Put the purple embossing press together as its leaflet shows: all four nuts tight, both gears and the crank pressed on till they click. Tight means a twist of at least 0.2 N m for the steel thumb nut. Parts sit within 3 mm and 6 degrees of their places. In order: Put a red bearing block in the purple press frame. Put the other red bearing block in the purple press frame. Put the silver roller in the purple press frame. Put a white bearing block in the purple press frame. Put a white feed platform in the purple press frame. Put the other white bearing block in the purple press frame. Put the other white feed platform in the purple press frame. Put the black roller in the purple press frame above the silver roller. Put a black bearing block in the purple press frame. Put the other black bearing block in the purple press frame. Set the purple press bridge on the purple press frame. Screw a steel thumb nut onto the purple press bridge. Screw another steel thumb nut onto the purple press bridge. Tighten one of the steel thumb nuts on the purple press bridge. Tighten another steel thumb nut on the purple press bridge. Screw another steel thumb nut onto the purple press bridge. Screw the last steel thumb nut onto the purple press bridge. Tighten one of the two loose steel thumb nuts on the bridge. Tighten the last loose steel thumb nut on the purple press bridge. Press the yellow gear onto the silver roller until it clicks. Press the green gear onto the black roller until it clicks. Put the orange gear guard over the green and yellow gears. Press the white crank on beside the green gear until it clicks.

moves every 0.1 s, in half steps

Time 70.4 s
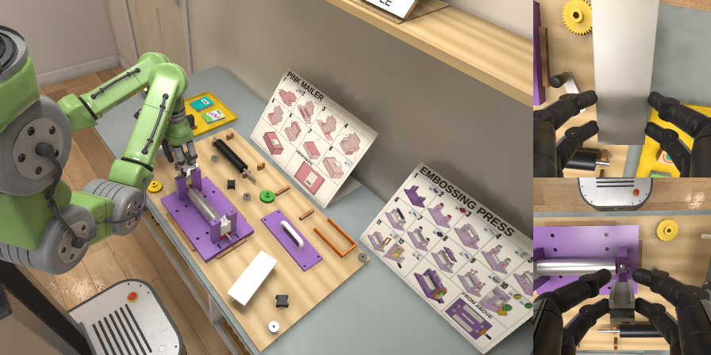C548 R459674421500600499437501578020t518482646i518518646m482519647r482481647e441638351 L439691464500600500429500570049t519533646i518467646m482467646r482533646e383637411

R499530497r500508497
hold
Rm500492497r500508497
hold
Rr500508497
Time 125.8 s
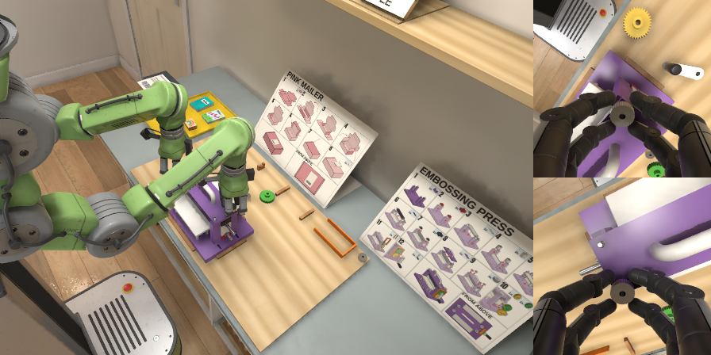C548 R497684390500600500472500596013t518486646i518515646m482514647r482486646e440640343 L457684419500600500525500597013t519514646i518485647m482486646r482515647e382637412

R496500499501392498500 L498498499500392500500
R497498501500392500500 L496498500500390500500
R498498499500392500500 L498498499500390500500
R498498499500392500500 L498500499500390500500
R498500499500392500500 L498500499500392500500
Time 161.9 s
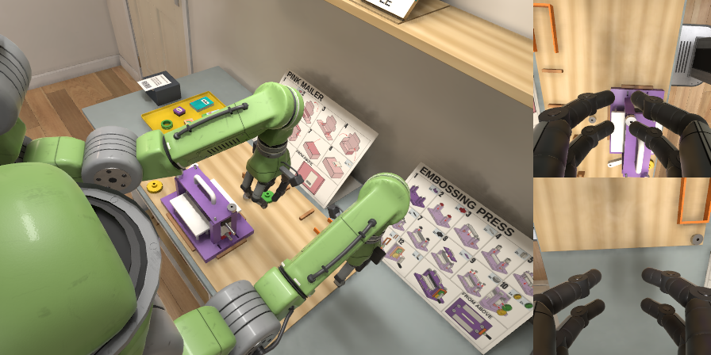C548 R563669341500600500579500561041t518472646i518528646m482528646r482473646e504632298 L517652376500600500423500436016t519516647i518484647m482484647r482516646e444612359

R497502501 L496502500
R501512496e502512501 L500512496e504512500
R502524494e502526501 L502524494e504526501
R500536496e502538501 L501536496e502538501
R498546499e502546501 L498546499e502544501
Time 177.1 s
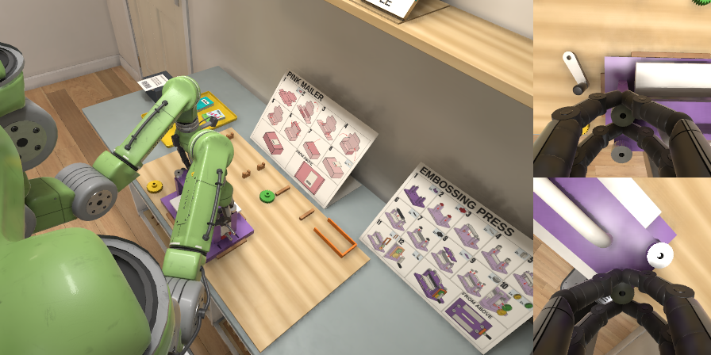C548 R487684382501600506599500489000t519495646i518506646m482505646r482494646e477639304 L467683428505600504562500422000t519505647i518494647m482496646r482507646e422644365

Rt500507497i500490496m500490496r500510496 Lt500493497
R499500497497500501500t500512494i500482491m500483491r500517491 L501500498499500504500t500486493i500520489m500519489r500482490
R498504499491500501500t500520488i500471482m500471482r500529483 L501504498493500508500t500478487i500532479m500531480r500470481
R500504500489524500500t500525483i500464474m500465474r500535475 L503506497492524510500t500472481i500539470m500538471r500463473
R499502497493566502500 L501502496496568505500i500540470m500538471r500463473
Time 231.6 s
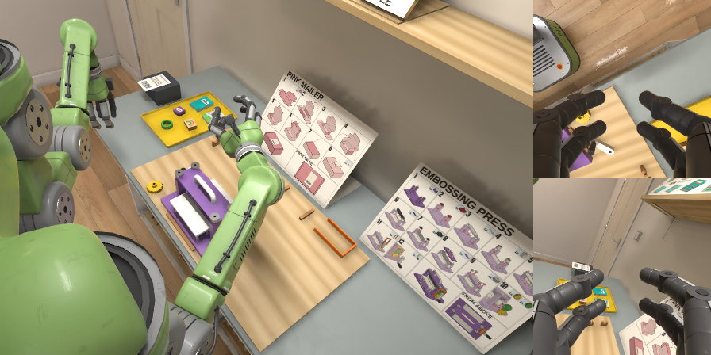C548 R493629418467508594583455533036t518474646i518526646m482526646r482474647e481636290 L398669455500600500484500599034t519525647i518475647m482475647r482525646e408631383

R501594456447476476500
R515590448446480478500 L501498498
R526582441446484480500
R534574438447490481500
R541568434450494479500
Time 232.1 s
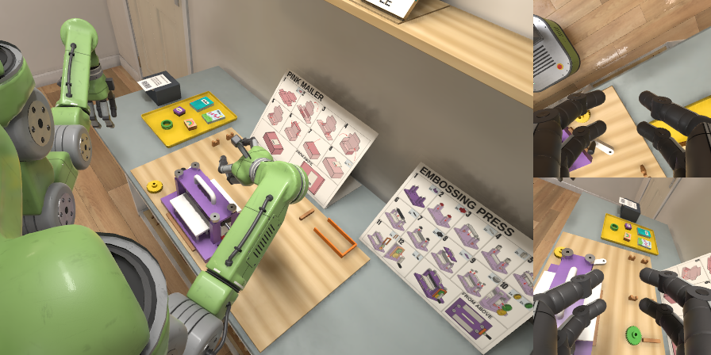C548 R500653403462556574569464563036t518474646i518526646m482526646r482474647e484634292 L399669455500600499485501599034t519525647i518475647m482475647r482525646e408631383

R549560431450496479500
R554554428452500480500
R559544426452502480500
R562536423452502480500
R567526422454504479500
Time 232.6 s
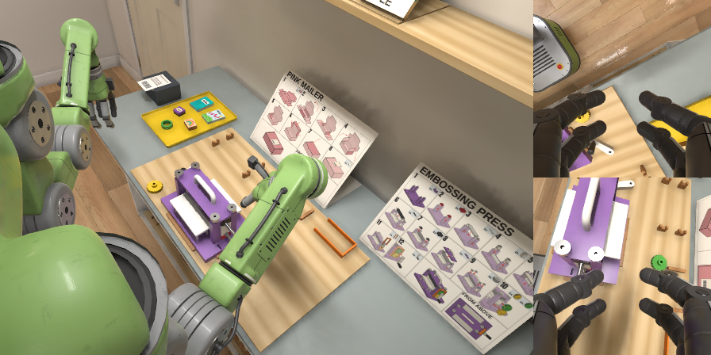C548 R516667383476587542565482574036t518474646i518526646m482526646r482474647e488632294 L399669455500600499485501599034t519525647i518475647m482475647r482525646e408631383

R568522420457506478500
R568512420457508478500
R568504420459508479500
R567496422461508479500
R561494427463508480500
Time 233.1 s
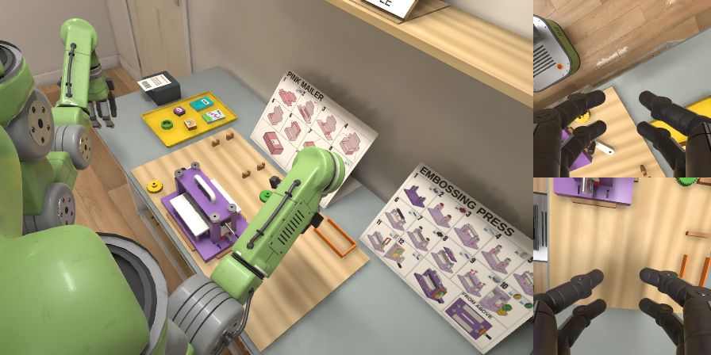C548 R535670361496600509569496572036t518474646i518526646m482526646r482474647e491629297 L399669455500600499485501599034t519525647i518475647m482475647r482525646e408631383

R552494440470506483500
R538496454478504485500
R520498475488502491500
hold
hold
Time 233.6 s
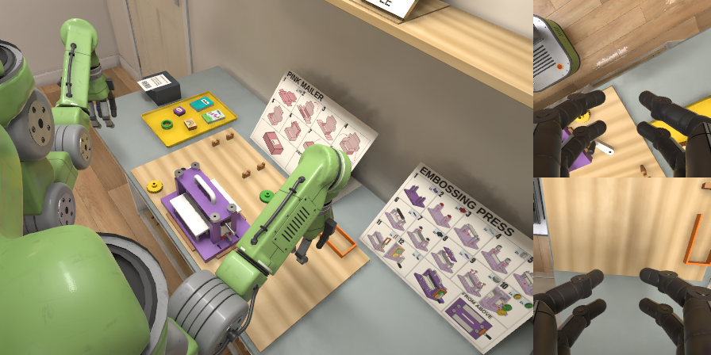C548 R542669353505600495571500571036t518474646i518526646m482526646r482474647e493628298 L399669455500600499485501599034t519525647i518475647m482475647r482525646e408631383

R499500497500500500500
hold
hold
B500504500
R499498497 B500514500
B500527499
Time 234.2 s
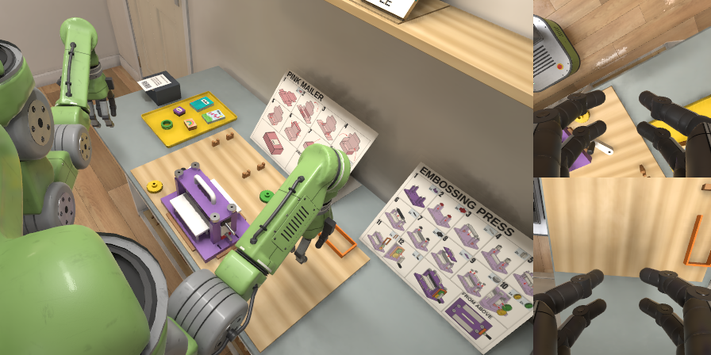C548 R542669354505600495571500570036t518474646i518526646m482526646r482474647e491627300 L398669456500600500485500599034t519525647i518475647m482475647r482525646e406631385

B500538498
B499544498
B499543499
B500535499
B500522499
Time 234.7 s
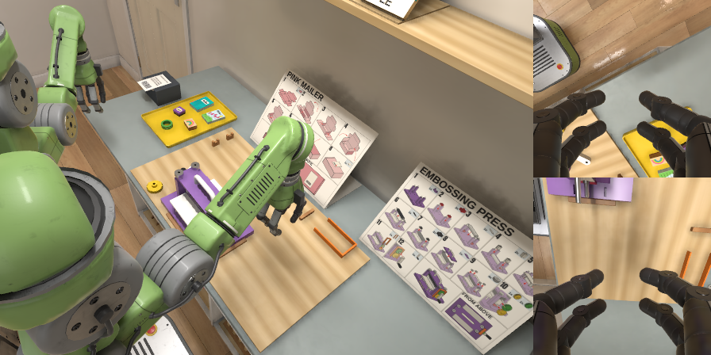C548 R527669372505600495571500570036t518474646i518526646m482526646r482474647e478627316 L383670475501600499485501599034t519525647i518475647m482475647r482525646e393631401

hold
hold
hold
hold
hold
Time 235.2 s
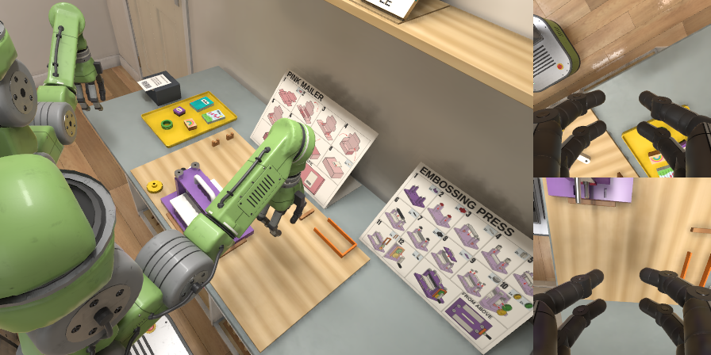C548 R528669370504600496571500570036t518474646i518526646m482526646r482474647e477628317 L385668473500600500485500599034t519525647i518475647m482475647r482525646e393631402

hold
hold
hold
hold
hold
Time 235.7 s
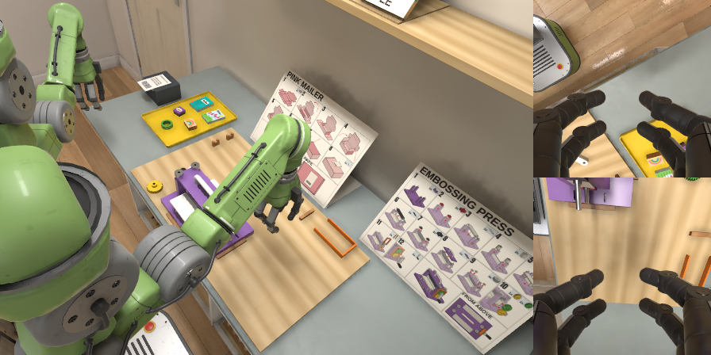C548 R527669372505600495571500570036t518474646i518526646m482526646r482474647e477627317 L384669475500600499485501599034t519525647i518475647m482475647r482525646e392631402

R499500497 L499500497
R498510499e501510503 L498510499e499512502
R498524499e501526503 L498526499e499526502
R498540499e500540500 L499540497e500540500
R499550497e500548500 L499550497e500548500
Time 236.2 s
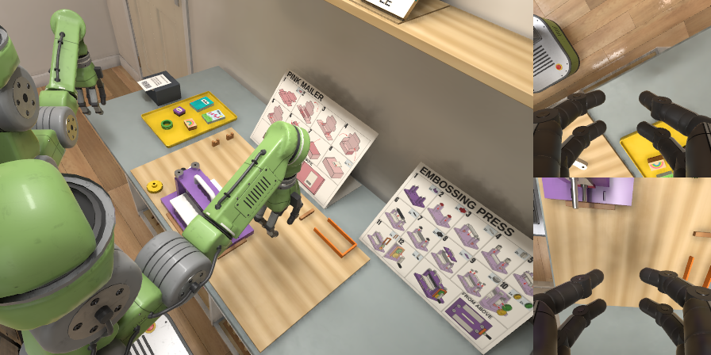C548 R527674372505600495571500570036t518474646i518526646m482526646r482474647e477632317 L384675475500600499485501599034t519525647i518475647m482475647r482525646e392636402

R501552496e500550500 L501550496e500550500
R501550496e500550500 L501548496e500550500
R499544497e500546500 L499544497e499546502
R499542497e500544500 L499542497e499544502
R499540497e502542501 L499540497e500542500
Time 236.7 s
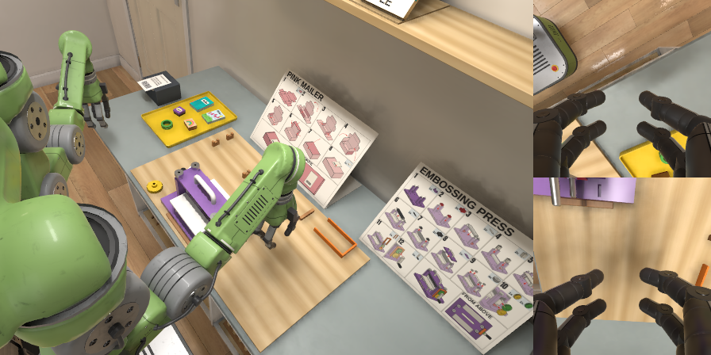C548 R527688372505600495571500570036t518474646i518526646m482526646r482474647e477645317 L384688475500600499485501599034t519525647i518475647m482475647r482525646e392649402

R499538497e502540501 L499536497e500540500
R499526497e501532503 L499524497e500532504
R501512498e503518503 L501510498e500516504
hold
hold
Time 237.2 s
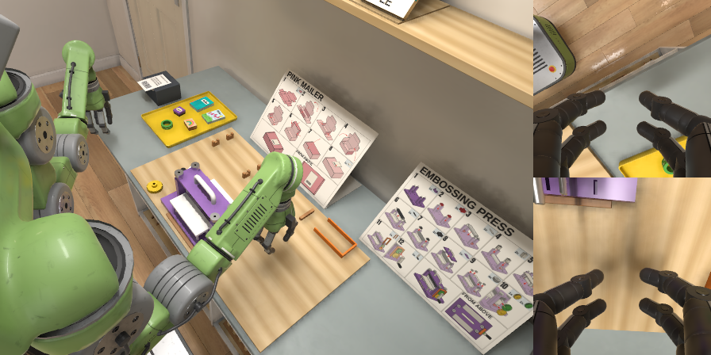C548 R527694372505600495571500570036t518474646i518526646m482526646r482474647e477652317 L384694475500600499485501599034t519525647i518475647m482475647r482525646e392655403

hold
hold
R502496522t500495500i500505500m500505500r500495500e511502521
R505492551e522496544
R505494580
R502496599501500498500
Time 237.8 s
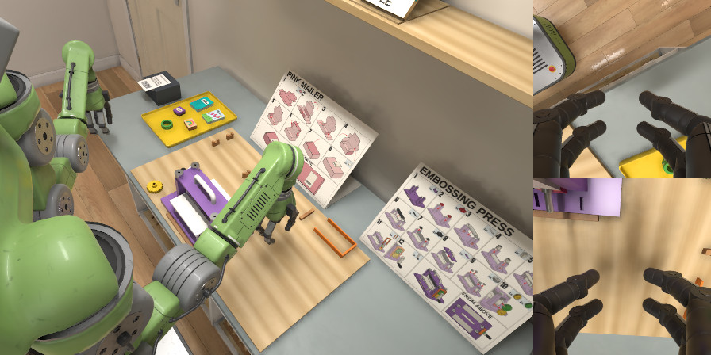C548 R527693382504600495571501570045t518469646i518530646m482531646r482470647e481651325 L384694475500600500485500599034t519525647i518475647m482475647r482525646e392656403

R493494606500500496500
R484492607
R473486603 L498498495
R464482598503500497500
R451476593502500494500
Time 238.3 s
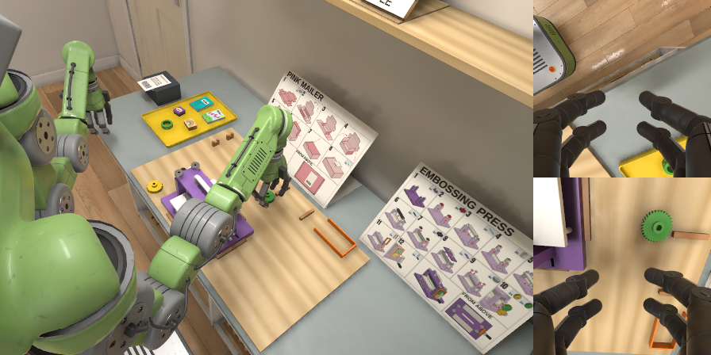C548 R522690411506600493572500570046t518469646i518531646m482531646r482469647e484642347 L384694475500600500485500599034t519525647i518475647m482475647r482525646e392656402

R439472586e480472565 Le501498503
R426468573
R417464559503500499500
R407460545e459472532 Le499498502
R403462532e455480524
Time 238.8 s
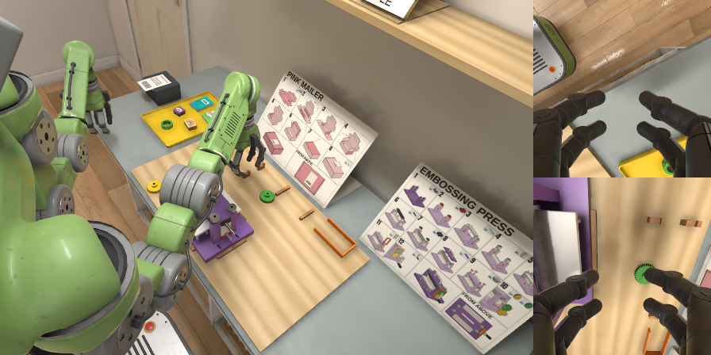C548 R502682429509599493572499570046t518469646i518531646m482531646r482469647e476633360 L384694475500600499485501599034t519525647i518475647m482475647r482525646e392655402

R399464518e452482514
R396464511e452484510
R395470502e449488505
R394474497e449488498
R392482492e449494498
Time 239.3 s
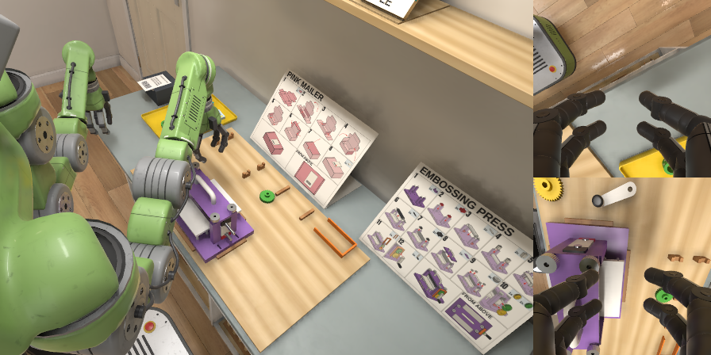C548 R474673433509599494572498570046t518469646i518531646m482531646r482469647e463629361 L384694475500600499485501599034t519525647i518475647m482475647r482525646e392655402

R392490488
R392500486501500503500
R395514485500500504500
R400534487500500504500
R411552493500500504500e462536499
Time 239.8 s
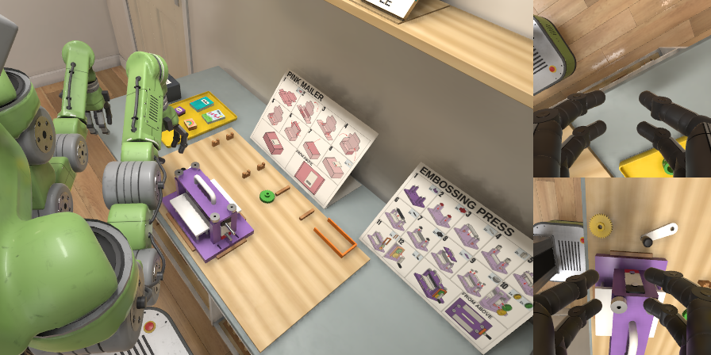C548 R446676430507600494572499570046t518469646i518531646m482531646r482469647e450630358 L384694475500600499485501599034t519525647i518475647m482475647r482525646e392655402

R428574499 L501498498
R445590503500500504500
R464598506
R481600506
R492586504504498501500
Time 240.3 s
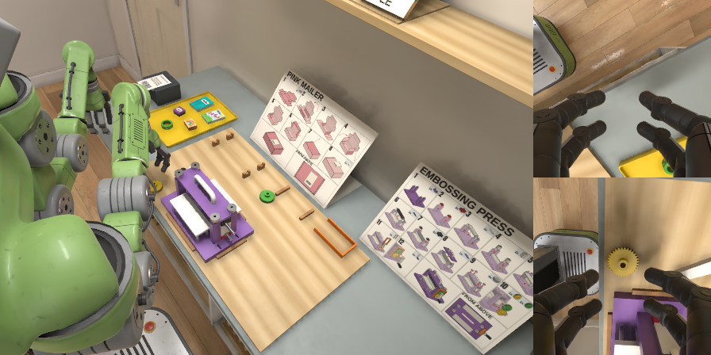C548 R432700431505600494572501570046t518469646i518531646m482531646r482469647e444644359 L384694475500600499485501599034t519525647i518475647m482475647r482525646e392655402

R497564501
R501536498
hold
hold
hold
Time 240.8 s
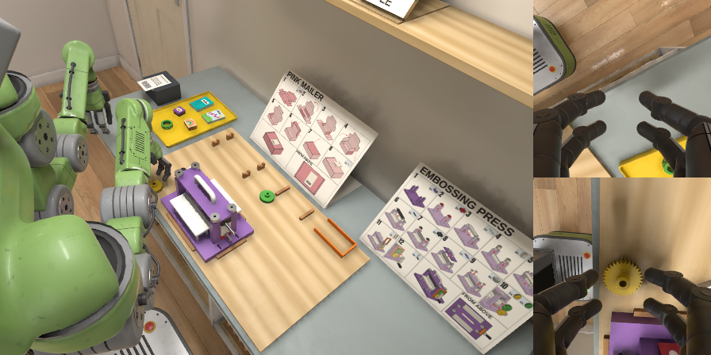C548 R432709431505600495571500570046t518469646i518531646m482531646r482469647e444649359 L384694475500600499485501599034t519525647i518475647m482475647r482525646e392655402

R501514498
R501528498
R501532498
R501524498
R499512497
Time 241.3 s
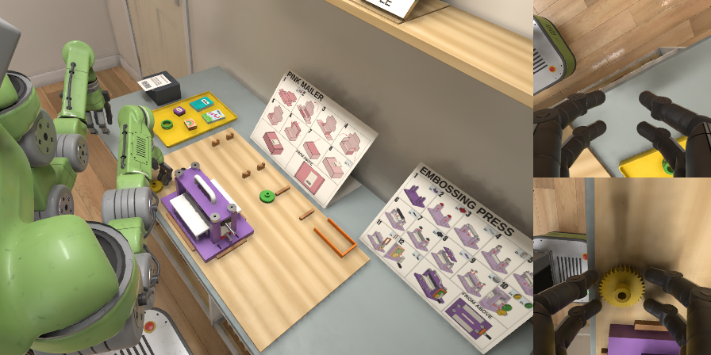C548 R432715432505600495571500570046t518469646i518531646m482531646r482469647e445651359 L384694475500600499485501599034t519525647i518475647m482475647r482525646e392655402

R501502496
hold
hold
R499502497t500502500i500498500m500497500r500503500
R499504497t500508500i500492500m500492500r500505500
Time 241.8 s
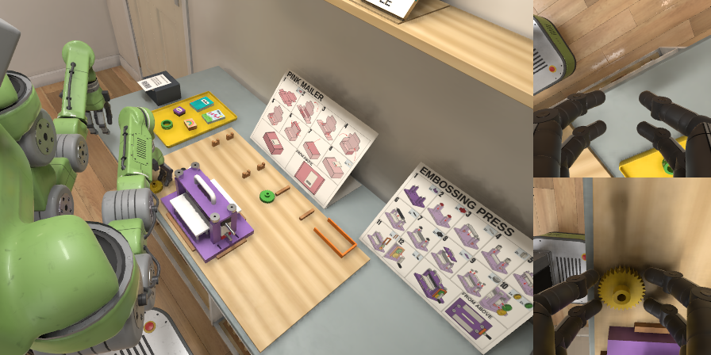C548 R432715432505600495571500570046t518469646i518531646m482531646r482469647e445652359 L384694475500600499485501599034t519525647i518475647m482475647r482525646e392655402

Rt500510500i500490500m500490500r500505500
Rt500504500i500496500m500495500r500505500
Ri500495500m500499500r500505500
Rt500506498i500492498m500491497r500509497
Rt500519493i500474490m500473489r500526490
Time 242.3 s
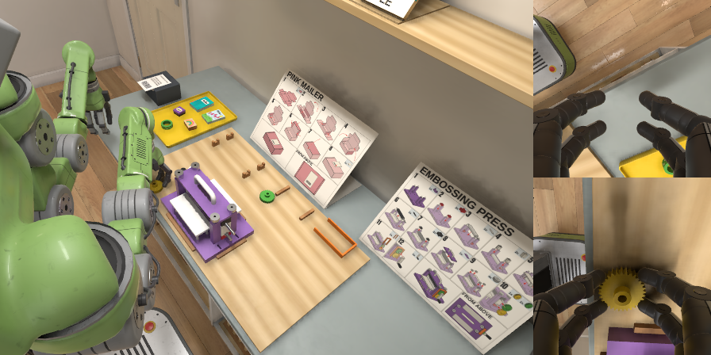C548 R432716432505600496571500570031t518477646i518524646m482524646r482476647e445652359 L384694475500600499485501599034t519525647i518475647m482475647r482525646e392655402

R500498496t500529486i500461479m500459478r500539479
R500470494501502503500t500529486i500461478m500459477r500539478
R504436495507502505500t500527487i500464481m500462480r500537480
R513410494512500509500t500524489i500466483m500463482r500536482
R525398490517500513500t499523490i500467484m500464483r500535483
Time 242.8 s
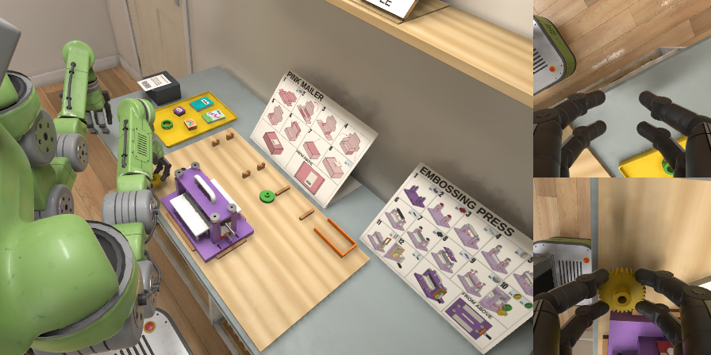C548 R433705432501600500572499570024t519480645i518521645m482521645r482478645e446650355 L384694475500600499485501599034t519525647i518475647m482475647r482525646e392655402

R538396489521502518500i500468485m500465483r500534484e535496462 Le499498502
R550400484524504522500t499522490m500466483r500533484e541502458
R563406480528502523500t499522491i500469486m500467484r500532485e548506451
R570414477531502526500t499521491e552510447
R578424473532502529500e555518443
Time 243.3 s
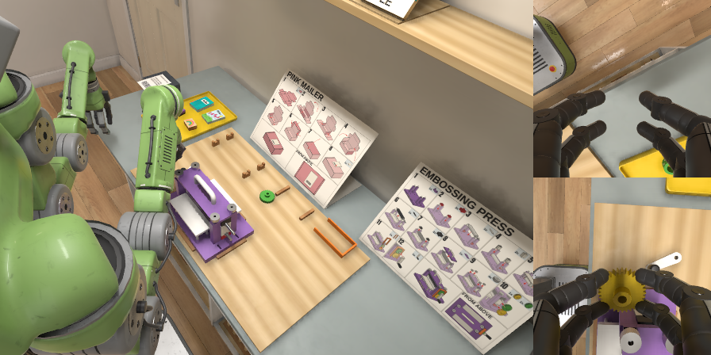C548 R447679428482595525574496568025t519480645i518521645m482522645r482478645e458651342 L384694475500600499485501599034t519525647i518475647m482475647r482525646e392655402

R584432469534502530500i500470486m500467485
R590440463537504533500
R594450458539504533500m501468485r501531486
R596462452541502534500
R600472449540502536500
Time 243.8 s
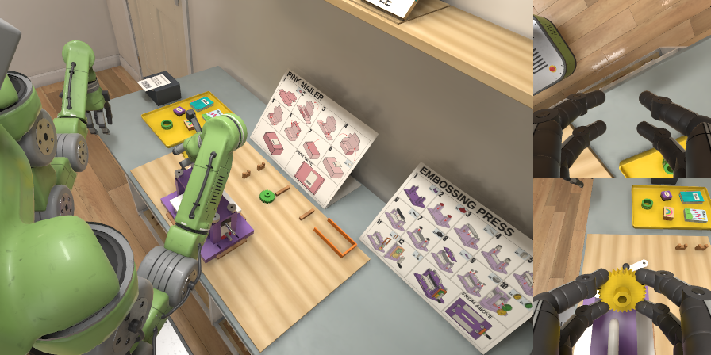C548 R470664420457572555577496564025t519480645i518521645m482522646r482478645e471659324 L384694475500600499485501599034t519525647i518475647m482475647r482525646e392655402

R599484445540502536500
R597494440540502536500
R594506436539500533500
R591518431537500533500
R584530429534500530500
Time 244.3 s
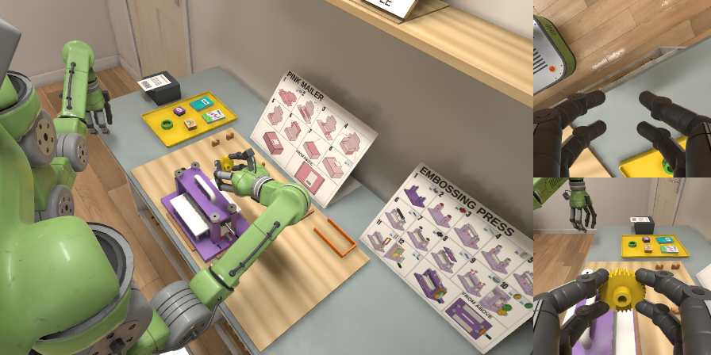C548 R495663405441532574578499562025t519480645i518521645m482522646r482478645e477668310 L384694475500600499485501599034t519525647i518475647m482475647r482525646e392655402

R577538424529502526500
R569546423521500518500
R561554420513500511500
R552560421506500507500
R544566420503500503500
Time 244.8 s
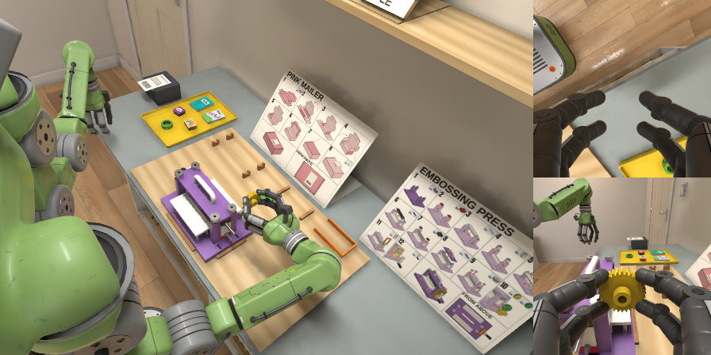C548 R512675385439511578579500562025t519480645i518521645m482522646r482478645e481673304 L384694475500600499485501599034t519525647i518475647m482475647r482525646e392655402

R532572420
R520578422502498501500
R507584428502498501500i501470486m501468485r501531486
R494586436502500501500i501470486m501468485r501531486
R474582454501500503500i501470486m501468485r501531486
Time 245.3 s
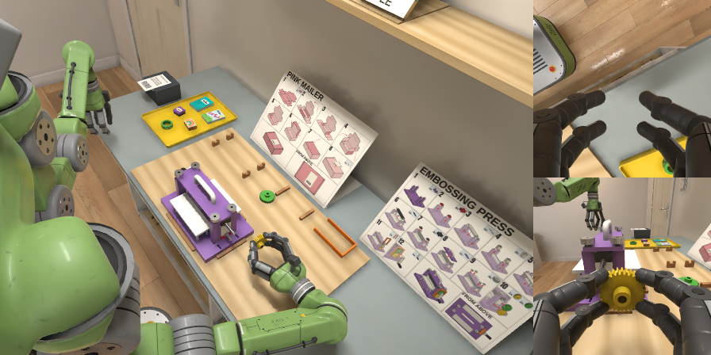C548 R517696366439508579579500562025t519480645i518521645m482522646r482478645e482676299 L384694475500600499485501599034t519525647i518475647m482475647r482525646e392655402

R457570478i501470486m501468485r501531486
R446548512500498500500i501470486m501468485r501531486
R445526539i501470486m501468485r501531486
R450510548i502470486m502468485r502531486
R463502542i502470486m502468485r502531486
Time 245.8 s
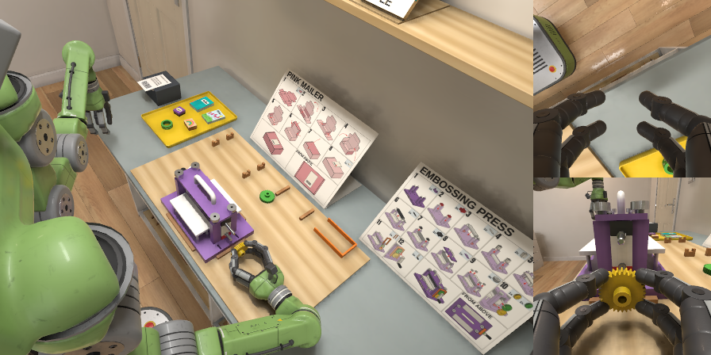C548 R504708370438507578578500562025t519480645i518521645m482522646r482478645e473681298 L384694475500600499485501599034t519525647i518475647m482475647r482525646e392655402

R479498522i502470486m502468485r502531486
R493498506i502470486m502468485r502531486
Ri502470486m502468485r502531486
Ri502470486m502468485r502531486
R499498497503500499500i502470486m502468485r502531486
R496498505506502496500i502470486m502468485r502531486
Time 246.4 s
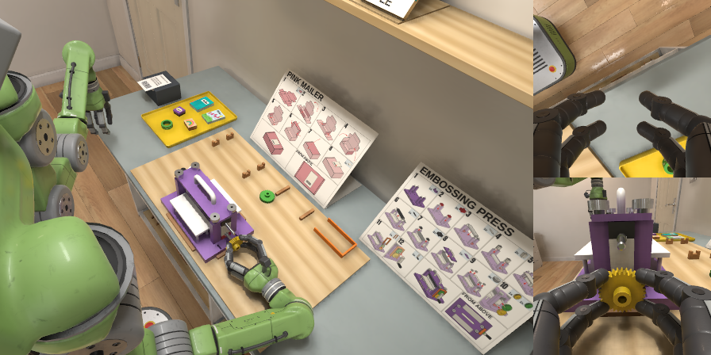C548 R501708374438507578578500562025t519480645i518521645m482522646r482478645e471682298 L384694475500600499485501599034t519525647i518475647m482475647r482525646e392655402

R492498510510502491500i502470486m502468485r502531486
R489498513i502470486m502468485r502531486
R487498512i502470486m502468485r502531486
R491498507502500501500i502470486m502468485r502531486
R497500501i502470486m502468485r502531486
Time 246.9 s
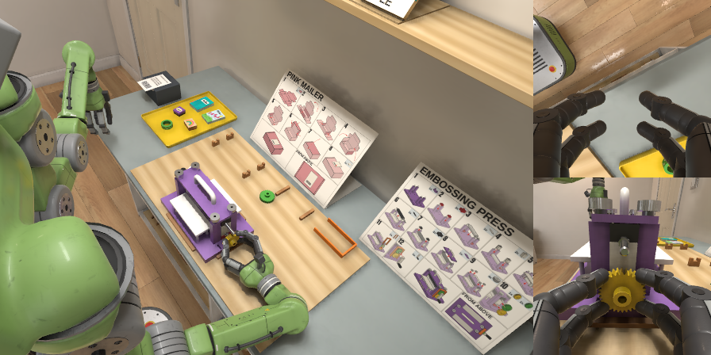C548 R499707377439506579579494562025t519480645i518521645m482522646r482478645e469683298 L384694475500600499485501599034t519525647i518475647m482475647r482525646e392655402

Ri502470486m502468485r502531486
Ri502470486m502468485r502531486
R498498499i502470486m502468485r502531486
R491498507i502470486m502468485r502531486
R486500516i502470486m502468485r502531486
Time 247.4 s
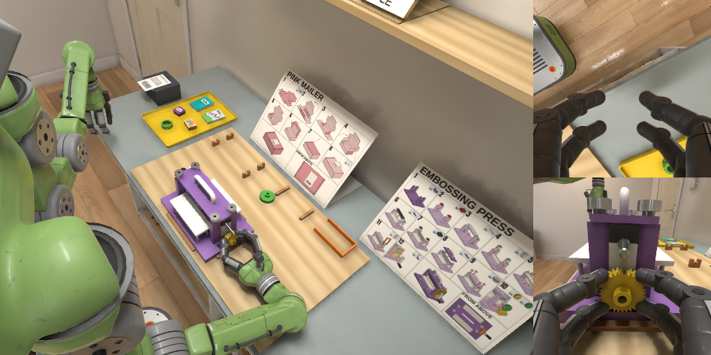C548 R498707378439505579579494561025t519480645i518521645m482522646r482478645e469683298 L384694475500600499485501599034t519525647i518475647m482475647r482525646e392655402

R482500519i502470486m502468484r502531486
R486498516i502470486m502468484r502531486
R487498512i502470486m502468484r502531486
R486498516i503469486m502467485r503532486
R483498517i503469486m503467484r503532485
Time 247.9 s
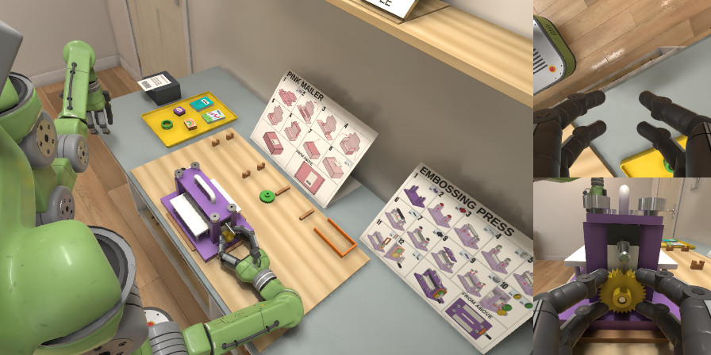C548 R496707381439505579579494561025t519480645i518521645m482521645r482478645e468683298 L384693474500600500485500599034t519525647i518475647m482475647r482525646e392655402

R484498515t499522490i500468485r500533484
R486498516
R486500514
R494500504t499523490i500467484m500465483r500534484
R502500494
R506498489
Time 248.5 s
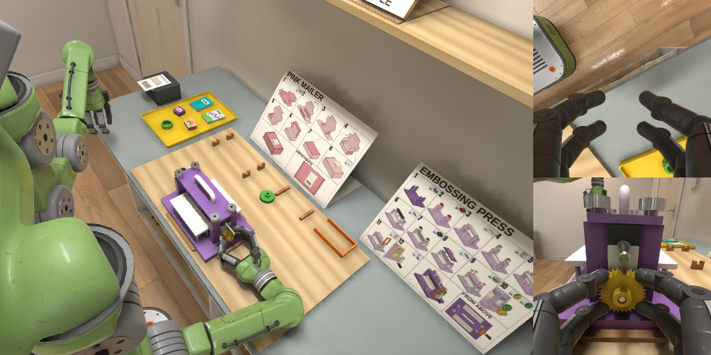C548 R496707381439505579579494562024t519480645i518521645m482521645r482478645e468683299 L384694475500600500485500599034t519525647i518475647m482475647r482525646e392655402

R507498486
R509500486
hold
hold
hold
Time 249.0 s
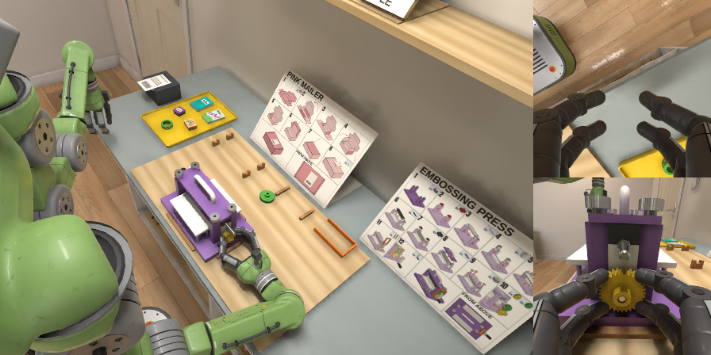C548 R497707380439505579578494562025t519480645i518521645m482521645r482478645e469683299 L383694475500600499485501599034t519525647i518475647m482475647r482525646e392655402

R501498496t500517493i500475490m500474489r500526489
R498498499t500506498i500491497m500491497r500509497
R498500499t500499500i500501500m500501500r500499500
Rm500501500r500499500
R498498499t500499500i500501500m500501500r500499500
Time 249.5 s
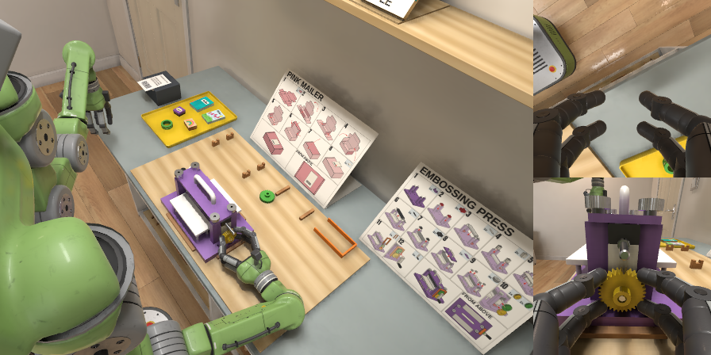C548 R497708380439505579579494561030t519478645i518523645m482524646r482475646e468683298 L384694475500600499485501599034t519525647i518475647m482475647r482525646e392655402

Rt500498500i500501500m500502500r500499500
Rt499494500i500505500m500505500r500495500
Rt499490500i500510500m500510500r500491500
R498500499t499492501i500509501m500508501r500492501
R498500499i500505501r500496501
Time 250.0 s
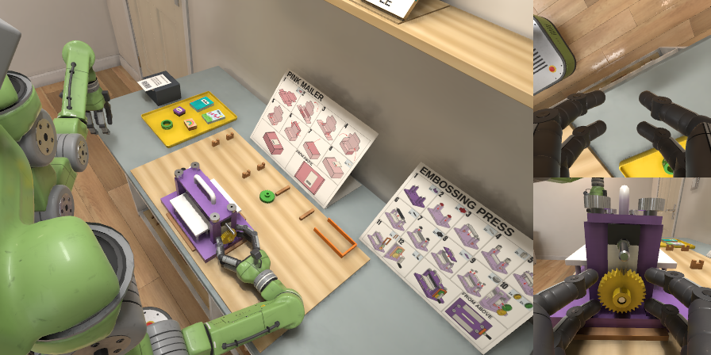C548 R497708380439505579579494561049t518468646i518532646m482533646r482467646e468683298 L384694475500600499485501599034t519525647i518475647m482475647r482525646e392655402

R498498499
hold
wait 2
R518500475501500498500
R539498452498500493500
R558490453495498473500
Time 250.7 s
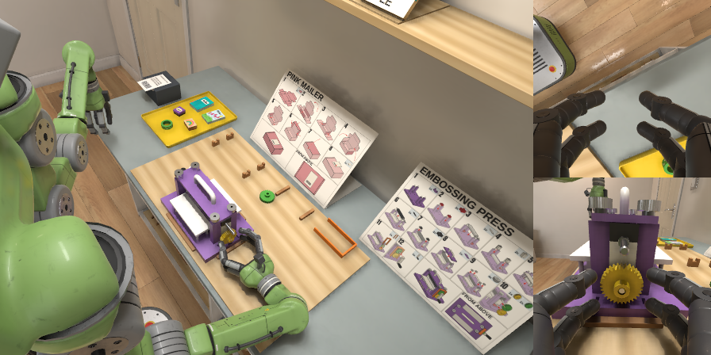C548 R501707376439507579579492561050t518467647i518533647m482534647r482467647e470683298 L384694475500600499485501599034t519525647i518475647m482475647r482525646e392655402

R565482468488496451500
R559478501484494439500
R544480531482490434500
R531484554480486433500
R523488566478482432500
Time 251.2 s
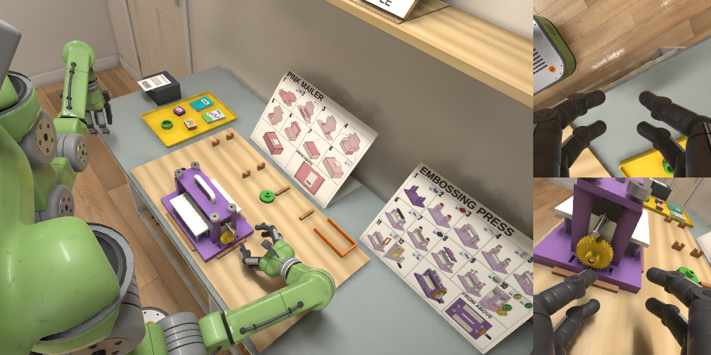C548 R514704378448548570561463570050t518467647i518533647m482534647r482467647e477679302 L384694475500600499485501599034t519525647i518475647m482475647r482525646e392655402

R517490576477480436500
R514494584473478439500
R512496590471474440500
R510494595469472444500
R510494600468470448500
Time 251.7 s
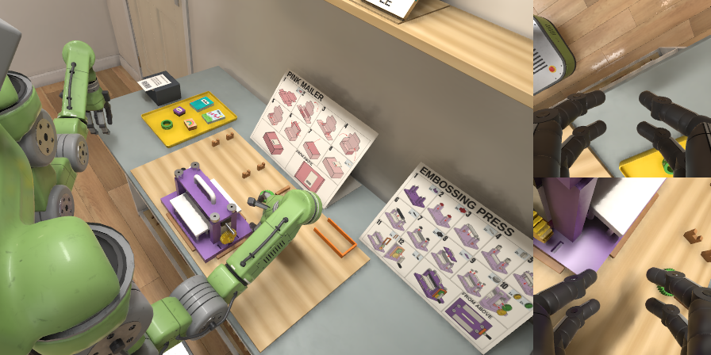C548 R519704401472585544518460590050t518467647i518533647m482534647r482467647e485673321 L384694475500600500485500599034t519525647i518475647m482475647r482525646e392655402

R511496602465470451500
R514498601462468454500
R514504595460468458500
R512514571466472466500
R508524543475478476500
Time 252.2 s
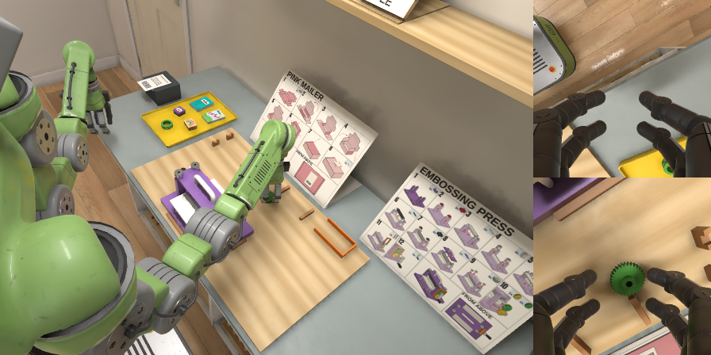C548 R523705424499599511483489598050t518467647i518533647m482534647r482467647e488656352 L384694475500600500485500599034t519525647i518475647m482475647r482525646e392655402

R503520516486488486500
hold
hold
hold
R499500497
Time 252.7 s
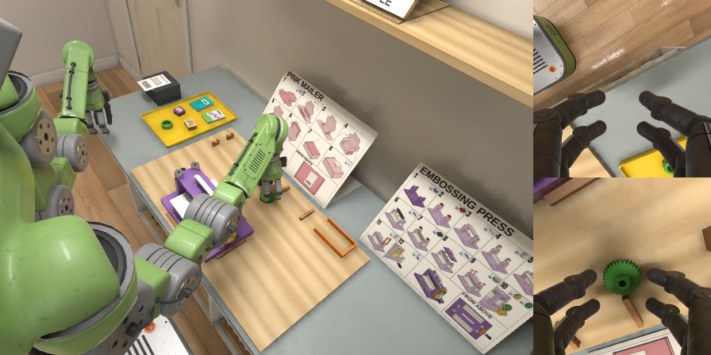C548 R524708428506600501475500597050t518467647i518533647m482534647r482467647e487653357 L384694475500600500485500599034t519525647i518475647m482475647r482525646e392655402

hold
hold
R500500496
hold
hold
